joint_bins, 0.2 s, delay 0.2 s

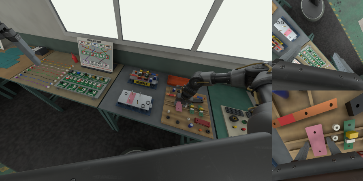R joints 82 52 -122 96 -52 -8 -23, 452 -418 849, 0 0 -100, -42 -91 0, 59. L joints 161 37 -131 114 -79 51 165, 400 320 1362, 0 0 -100, -22 98 0, 110. Torso joints 843. Base. Camera 124 -11 1532, 61 -8 -79, -14 -99 0

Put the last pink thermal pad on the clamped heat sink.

128 127 128 127 127 129 128 42 128 128 128 128 128 128 128 255 128 128 128 128
